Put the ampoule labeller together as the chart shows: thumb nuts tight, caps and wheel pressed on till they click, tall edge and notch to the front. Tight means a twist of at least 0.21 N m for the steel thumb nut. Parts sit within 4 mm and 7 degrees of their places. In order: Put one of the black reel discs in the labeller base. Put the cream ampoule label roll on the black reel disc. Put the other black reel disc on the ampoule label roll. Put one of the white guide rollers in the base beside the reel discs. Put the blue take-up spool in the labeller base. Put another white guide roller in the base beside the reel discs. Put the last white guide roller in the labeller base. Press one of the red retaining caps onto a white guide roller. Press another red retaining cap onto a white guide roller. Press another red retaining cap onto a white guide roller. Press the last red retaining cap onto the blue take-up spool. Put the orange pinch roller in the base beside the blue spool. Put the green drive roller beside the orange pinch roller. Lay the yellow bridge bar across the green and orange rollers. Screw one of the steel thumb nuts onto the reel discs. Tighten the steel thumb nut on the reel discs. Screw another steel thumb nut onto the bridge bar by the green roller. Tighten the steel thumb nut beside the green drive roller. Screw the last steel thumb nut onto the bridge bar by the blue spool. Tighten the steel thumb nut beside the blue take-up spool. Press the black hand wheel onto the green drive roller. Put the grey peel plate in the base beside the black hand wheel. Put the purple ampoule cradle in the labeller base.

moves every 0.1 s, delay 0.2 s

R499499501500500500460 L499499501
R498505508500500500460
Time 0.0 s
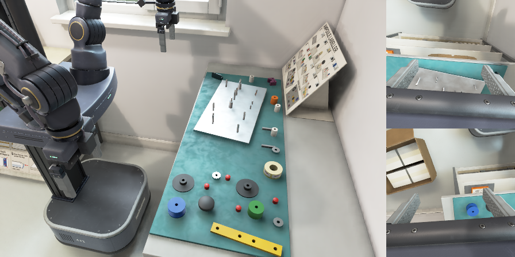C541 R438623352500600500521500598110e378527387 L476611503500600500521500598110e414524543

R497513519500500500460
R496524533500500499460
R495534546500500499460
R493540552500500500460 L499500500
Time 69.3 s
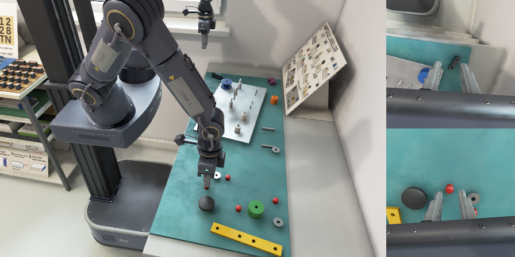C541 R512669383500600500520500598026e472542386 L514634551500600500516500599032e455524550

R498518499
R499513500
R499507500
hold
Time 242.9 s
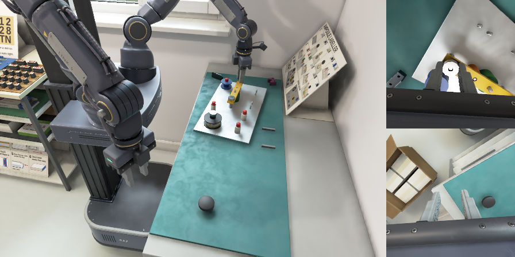C541 R466634358500600500561500579035e418525394 L555662523500600500502500400025e503555558

hold
hold
hold
L499499500500496500500
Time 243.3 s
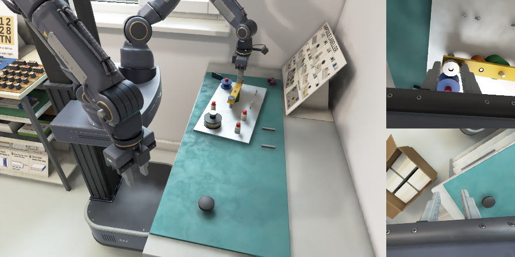C541 R466634358500600500561500579035e418525394 L555662523500600500473500404034e503557560

L499499500500477500500
L500499500500455500500
L500499499500445499500
L499499499500442499500
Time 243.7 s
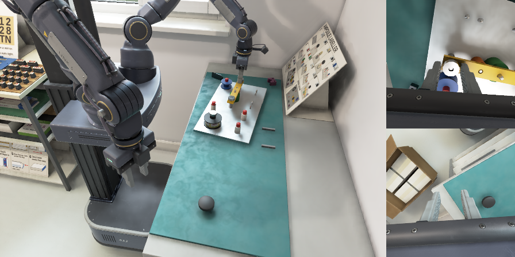C541 R466634358500600500561500579035e418525394 L554662523500600500487500401034e503556559

L499499499500442500500
L500499500500442500500
L500499500500442500500
L500499500500442500500
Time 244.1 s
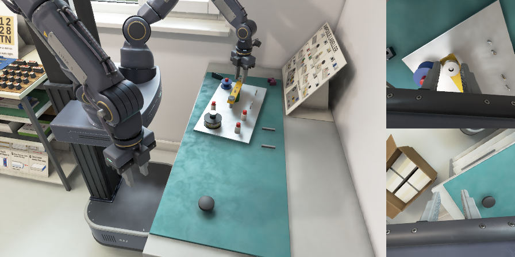C541 R466634358500600500561500579035e418525394 L555662523500600500564500423034e503552553

L500499500500442500500
L500500500500442500500
L500500500500443500500
L500499500500443500500
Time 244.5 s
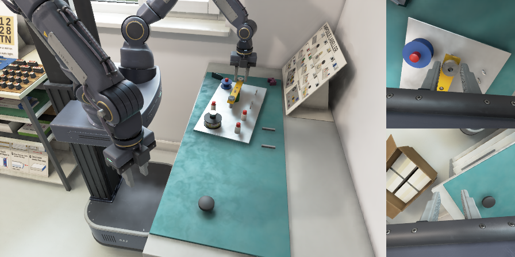C541 R466634358500600500561500579035e418525394 L555662522500600500600500498034e504549546

L500499501500442500500
L500499501500443500500
L499500501500443500500
L499500501500443500500
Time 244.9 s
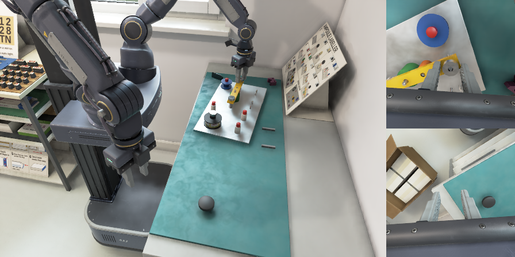C541 R466634358500600500561500579035e418525394 L555662522500600500567500574034e504547539

L499499501500443500500
L499499501500442500500
L499499501500443500500
L499500502500442500500
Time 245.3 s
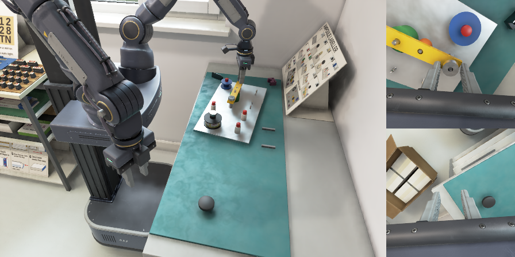C541 R466634358500600500561500579035e418525394 L555662523500600500489500599034e504545531

L499499501500441500500
L498499501500442500500
L498500501500444500500
L498500501500442500500e500503481
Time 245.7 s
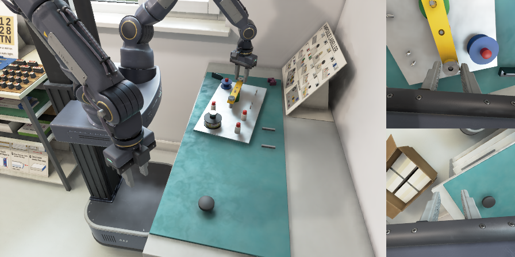C541 R466634358500600500561500579035e418525394 L555662523500600500418500557034e504544522

L498500500500442500500
L498499500500442500500
L499499500500443500500
L499500500500443500500
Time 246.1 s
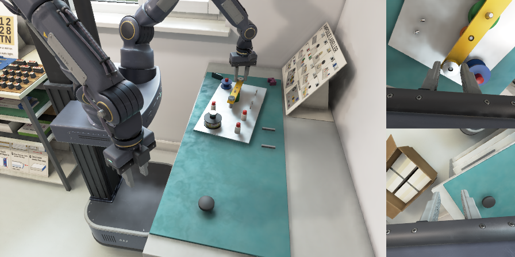C541 R466634358500600500561500579035e417525394 L555662523500600500403500476034e503545513

L499500500501443500500
L499499500501447500466
L499499500500467500500
L499500501500488500500
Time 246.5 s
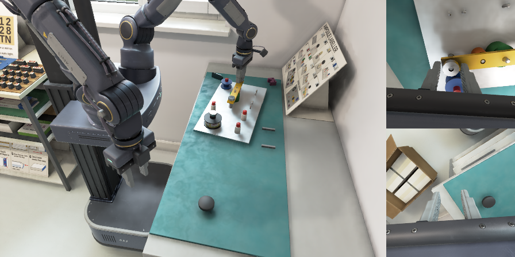C541 R466634358500600500561500579035e417525394 L555662523500600500454500411034e503548503

L499500501500498500500
hold
hold
L499499501500504499500
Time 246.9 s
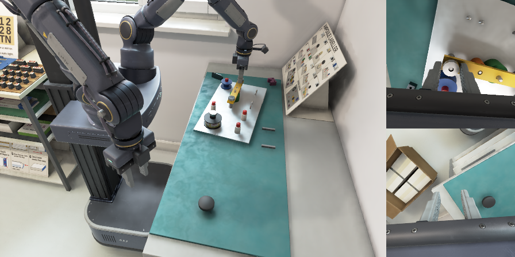C541 R466634358500600500561500579035e417525394 L555662523500600500483500401026e503549499

L499499501500524500500
L499499502500545500500
L500499502500555500500
L500499502500557500500
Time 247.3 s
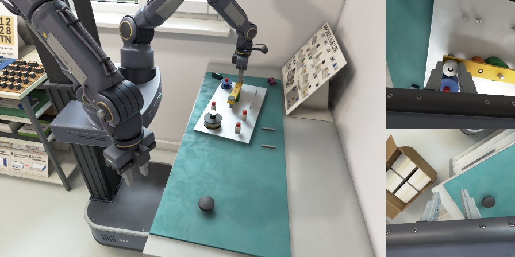C541 R466634358500600500561500579035e417525394 L555662523500600500468500405026e503548501

L500499501500559500500
L500499501500558500500
L500499501500558500500
L500500501500557500500
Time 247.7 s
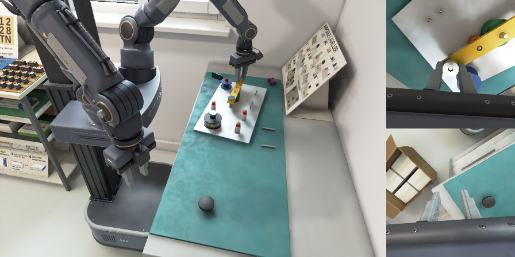C541 R466634358500600500561500579035e417525394 L555662523500600501409500459025e503546511

L500500501499557500500
L500500501500558500500
L500500500500557500500
L500500500500558500500
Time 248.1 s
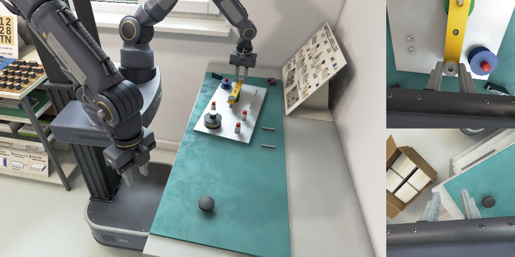C541 R466634358500600500561500579035e417525394 L555662523500600500409500542025e503544521

L500500500500557500500
L500500500500557501500
L499500500500557500500
L499500500500558500500
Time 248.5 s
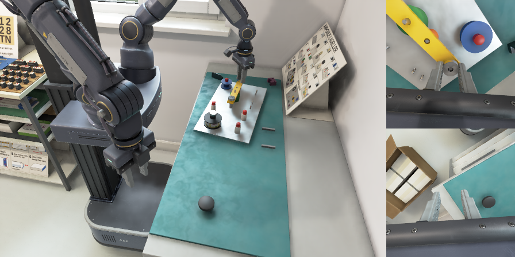C541 R466634358500600500561500579035e417525394 L555662523500600500472500596025e503545530

L499500500500558500500
L499500500500557500500
L499500500500557500500
L499500500500557500500
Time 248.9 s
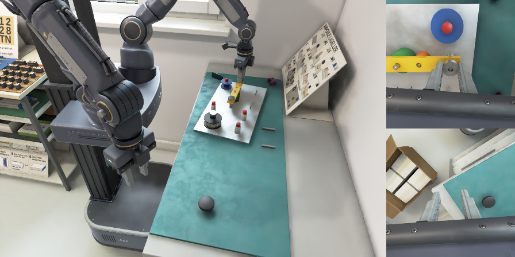C541 R466634358500600500561500579035e417525394 L555662522500600500554500584025e504547538

L498500500500557500500
L498500501500557500500
L498500501500557500500
L499499501500553500500
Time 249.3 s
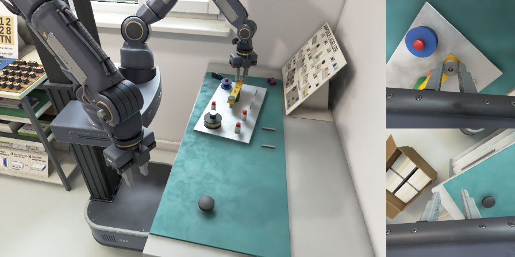C541 R466634358500600500561500579035e417525394 L555662522500600500599500515025e504549545

L499499501500533500500
L499499501500512500500
hold
hold
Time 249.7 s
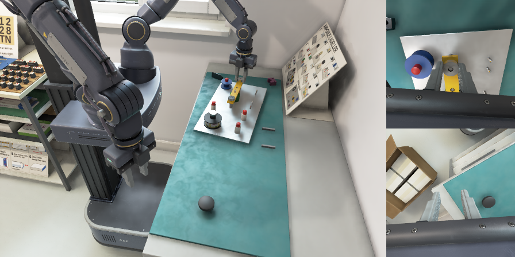C541 R466634358500600500561500579035e417525394 L555662522500600500585500448025e504551551

L499499501500524500500
L499499501500547500500
L499500501500557500500
L499500501500557500500
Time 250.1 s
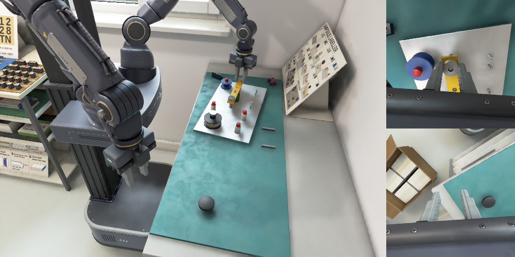C541 R466634358500600500561500579035e417525394 L555662522500600500577500436025e503552552

L499500502500558500500
L499499502500554500515
L499499501500535500509
L499499501500514500500
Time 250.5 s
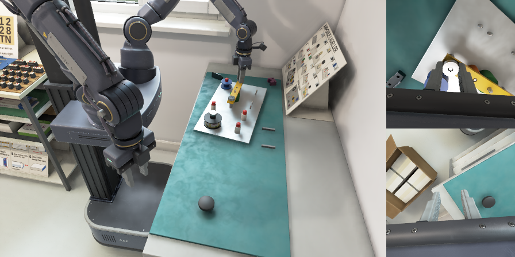C541 R466634358500600500561500579035e417525394 L555662523500600500503500400025e503556558

hold
hold
hold
L500500500500496500500
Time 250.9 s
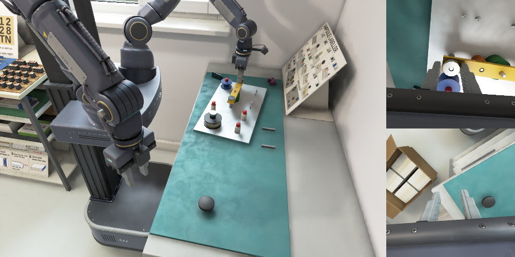C541 R466634358500600500561500579035e417525394 L555662523500600500472500404034e503557560

L499500500500476500500
L499500499500455500500
L499499499500444500500
L500499499500442500500
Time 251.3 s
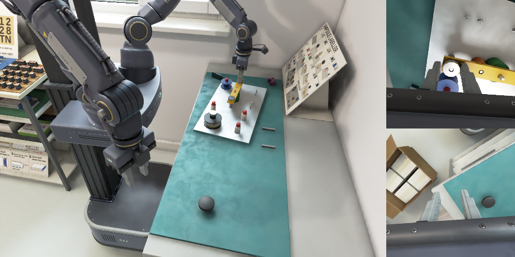C541 R466634358500600500561500579035e417525394 L555662523500600500486500401034e503557559

L500499499500443500500
L499499499500442500500
L500499500500442500500
L500499500500443500500
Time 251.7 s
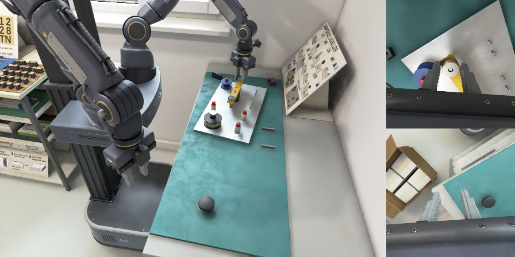C541 R466634358500600500561500579035e417525394 L555662523500600500564500423034e504553553

L500499500500443500500
L500499500500443500500
L500499501501442500500
L500499501501443500500
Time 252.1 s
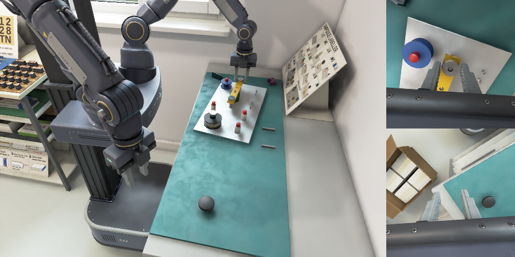C541 R466634358500600500561500579035e417525394 L555662522500600500600500497034e504550547

L500500500500442500500
L500500501500442500500
L499499501500443500500
L499499501500443500500
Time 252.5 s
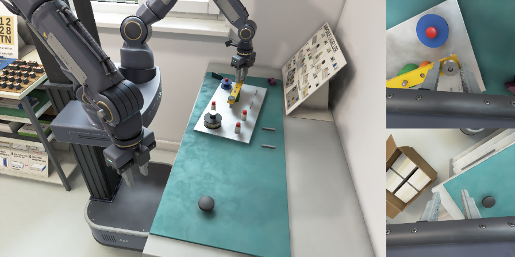C541 R466634358500600500561500579035e417525394 L555662522500600500567500574034e504547539

L499500501500443500500
L499500501500442500500
L499499501500442500500
L499499501500442500500
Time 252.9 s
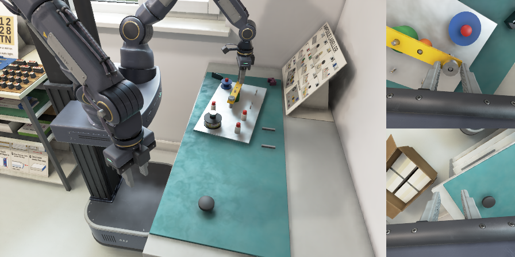C541 R466634358500600500561500579035e417525394 L555662523500600500490500599034e504545531

L499499501501443500500
L498500501501444500500
L498500501500443499500
L498499501500443499500e500501483
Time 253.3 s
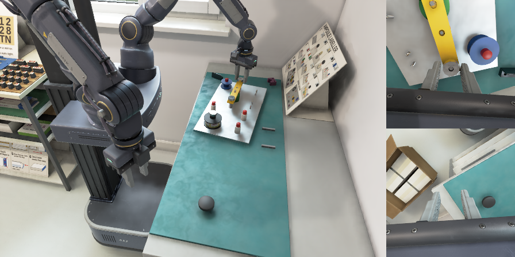C541 R466634358500600500561500579035e417525394 L555662523500600500418500557034e504545522

L498499501500442500500
L499500500500442500500
L499500500500442500500
L499499500500443500500
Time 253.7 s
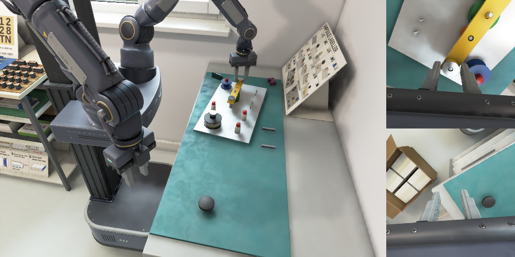C541 R466634358500600500561500579035e418525394 L555662523500600500403500477034e503545514

L498499500500443500500
L499499500500447499466
L499500500500466499500
L499500501500487500500
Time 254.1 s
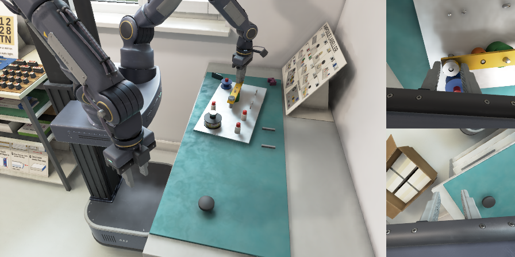C541 R466634358500600500561500579035e418525394 L555662523500600500454500411034e503548504

hold
hold
hold
L499499501500504500500
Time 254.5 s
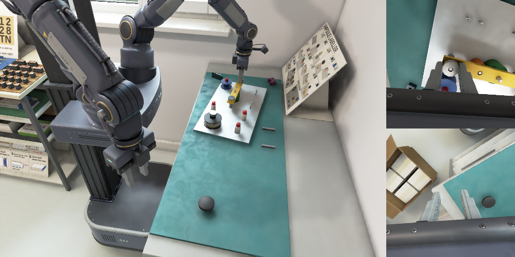C541 R466634358500600500561500579035e418525394 L555662523500600500483500402026e503549500

L499500501500523500500
L499500502500545500500
L500500502500556500500
L500500502500558500500
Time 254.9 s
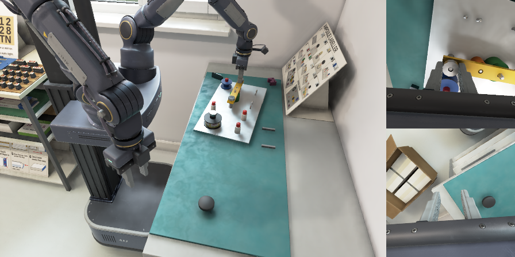C541 R466634358500600500561500579035e418525394 L555662523500600500469500405026e503548501

L500500501500558500500
L500500501500559500500
L500500501500558500500
L500500501500557500500
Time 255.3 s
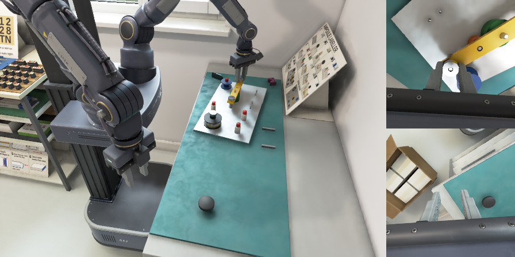C541 R466634358500600500561500579035e418525394 L555662523500600500409500459025e503546511

L500500501500557500500
L500500501500558500500
L500500500500557500500
L500500500500557501500
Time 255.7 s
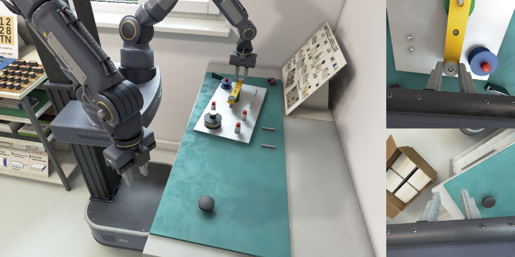C541 R466634358500600500561500579035e418525394 L555662523500600501409500542025e504545521

L500500500500557501500
L500500500500558500500
L500500500500558500500
L499500500500557500500
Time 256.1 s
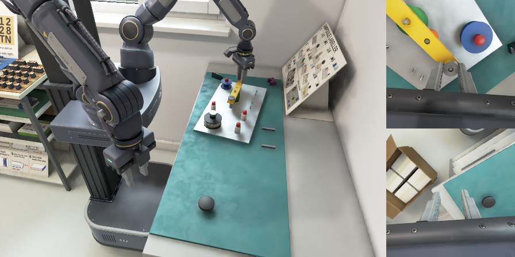C541 R466634358500600500561500579035e418525394 L555662523500600500471500596025e504545530

L499500500500558500500
L499500500500558500500
L499500500500558501500
L499500500500558501500
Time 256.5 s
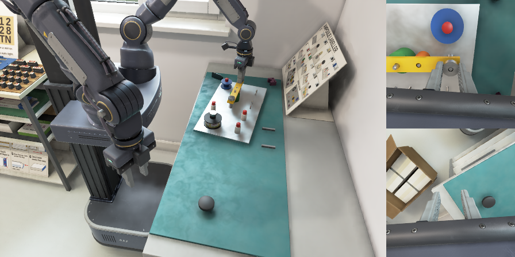C541 R466634358500600500561500579035e418525394 L555662522500600500553499585025e504547538

L499500500500557500500
L499500500499558500500
L499500501499557500500
L499500501500557500500
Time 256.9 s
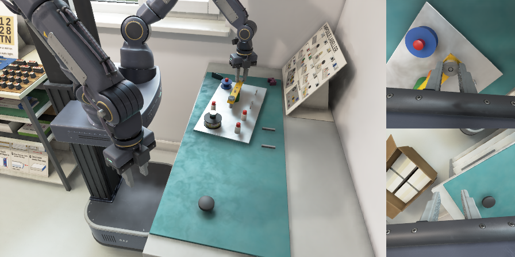C541 R466634358500600500561500579035e418525394 L555662522500600501599500516025e504549545

L499500501500557500500
L499500501500557500500
L499500501500558500500
L499500501500558500500
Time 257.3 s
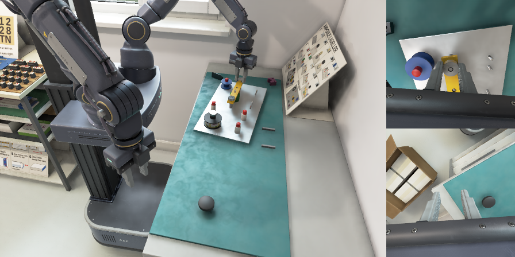C541 R466634358500600500561500579035e418525394 L555663522500600500577500437025e504552552

L499500502500558500500
L499500502500555500515
L499500501500534500509
L499500501500512500500
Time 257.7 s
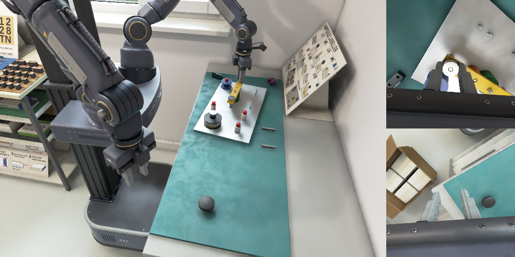C541 R466634358500600500561500579035e418525394 L555663523500600500503500400025e504556558

hold
hold
hold
L499499499
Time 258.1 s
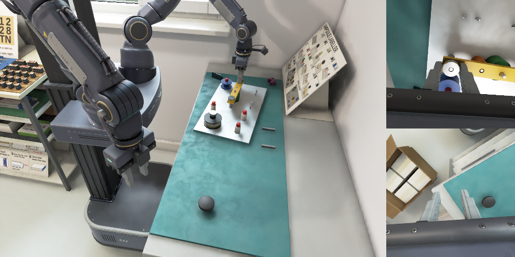C541 R466634358500600500561500579035e418525394 L555663523500600500472500404034e504558560

hold
hold
hold
L499500500500476500500
L499500500500451500500
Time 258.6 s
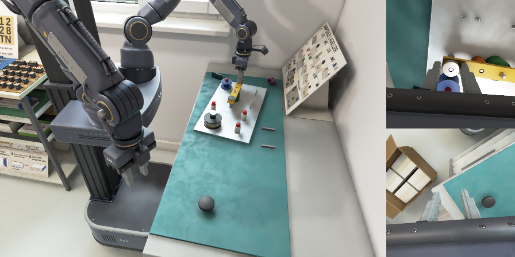C541 R466634358500600500561500579035e418525394 L555663523500600500473500404034e504558560

L499499500500439500500
L499498500500440500500
L500499499500439500500
L500500499500439500500
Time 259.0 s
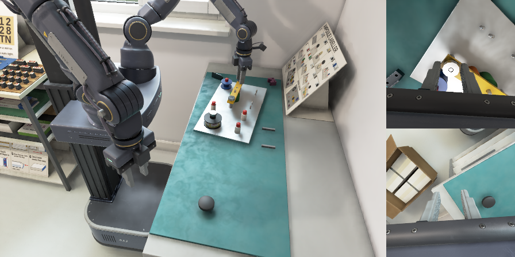C541 R466634358500600500561500579035e418525394 L555663523500600500529500404034e504555556

L500499500500439500500
L500499500500439500500
L500499500500439500500
L500499500500440500500
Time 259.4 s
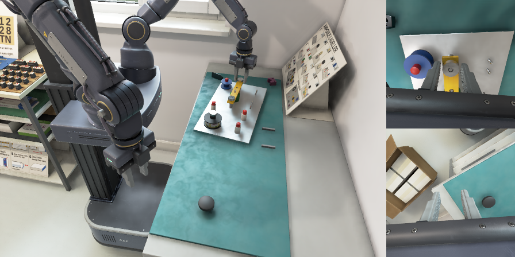C541 R466634358500600500561500579035e418525394 L555663522500600500593500463034e504551550

L500499501501439500500
L500499501501439500500
L500500501500440500500
L500499501500439500500
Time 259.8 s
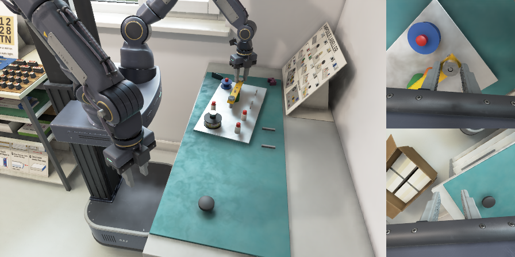C541 R466634358500600500561500579035e418525394 L555663522500600500587500550034e504548542

L499499501500438500500
L499499501500440500500
L499500501500439500500
L499500501500445500466
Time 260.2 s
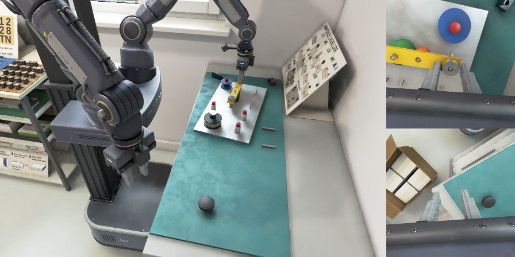C541 R466634358500600500561500579035e418525394 L555662523500600500516500599034e504546534

L499500501500465500500
L499499501500486500500
hold
hold
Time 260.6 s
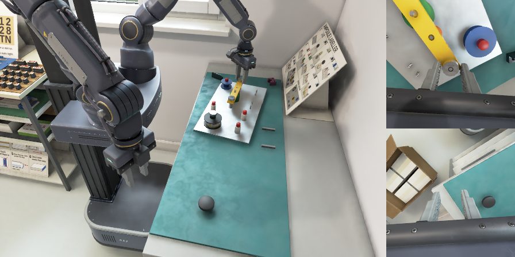C541 R466634358500600500561500579035e418525394 L555663523500600500444500583034e504545527

hold
L499499500500504499500
L499499500500522499500
L499499500500542500500
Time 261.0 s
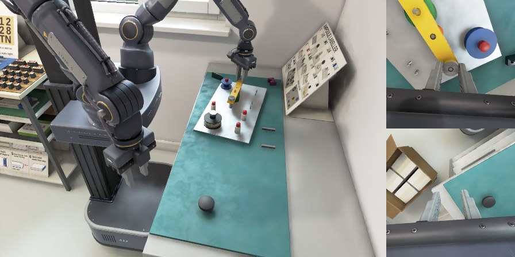C541 R466634358500600500561500579035e418525394 L555663523500600500443500582026e504545526

L500499500500552500500
L499499500500554500500
L499499500500553500500
L499499500500554500500
